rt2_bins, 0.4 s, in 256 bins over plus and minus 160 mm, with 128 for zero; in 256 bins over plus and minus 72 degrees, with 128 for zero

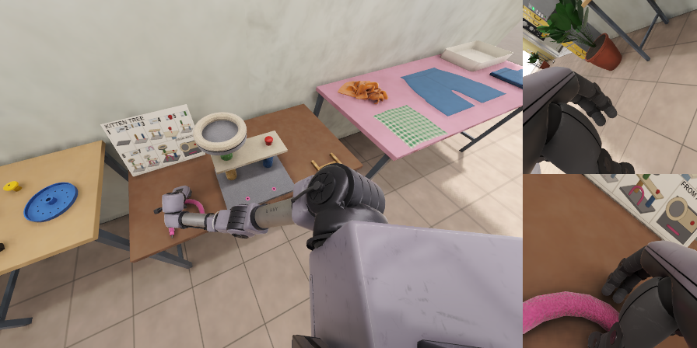R 603 -410 699, 0 0 -100, 45 -89 0, 44, tips 15 17 124, 23 76 125, 5 77 125, -11 40 66, -27 38 59. L 469 390 798, 15 19 -97, -99 4 -15, 54, tips 16 -12 124, 24 -81 126, 5 -81 125, -11 -40 66, -27 -37 59. Base. Head -84 56. Camera 168 -71 1521, 6 -56 -83, -99 -11 0

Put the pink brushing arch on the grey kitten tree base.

0 128 128 128 128 128 128 172 128 130 128 128 125 128 128 124 128 128 128 128 128 128 128 128 128 128 128 128 128 111 128 128 128 128 128 128 128 128 128 128 128 128 128 128 128 128 128 128 128 128
